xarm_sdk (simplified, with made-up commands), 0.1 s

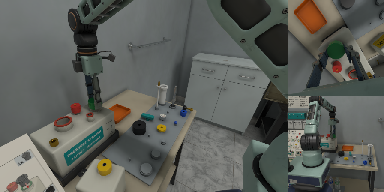R 635 -3 945, 0 1 -100, -94 34 1, 52. Base. Camera 224 315 1232, 44 -76 -47, -86 -51 3
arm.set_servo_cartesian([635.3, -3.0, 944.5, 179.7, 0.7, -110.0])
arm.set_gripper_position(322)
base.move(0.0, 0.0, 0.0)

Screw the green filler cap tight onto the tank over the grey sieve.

arm.set_servo_cartesian([635.1, -3.0, 944.6, 179.7, 0.7, -138.0])
arm.set_gripper_position(255)
base.move(-0.1, -0.1, 0.0)
